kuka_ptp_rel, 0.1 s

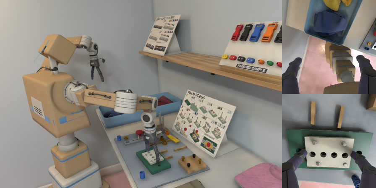R joints 104 84 -124 109 -70 -5 -138, 260 -507 809, 0 1 -100, -31 -95 -1, 101, tips 0 -60 147, 0 58 147. L joints 145 11 -117 89 -78 52 -109, 377 160 1132, 0 0 -100, 0 -100 0, 126, tips 0 75 146, 0 -74 147. Torso joints 477. Base. Camera -433 -1287 1497, 61 73 -30, 74 -67 -10

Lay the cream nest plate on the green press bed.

R: GRIP(96.6)
R: SET_thumb({thumb_x 0.0, thumb_y -6.2, thumb_z -1.0})
R: SET_index({index_x 0.0, index_y 9.1, index_z -1.0})
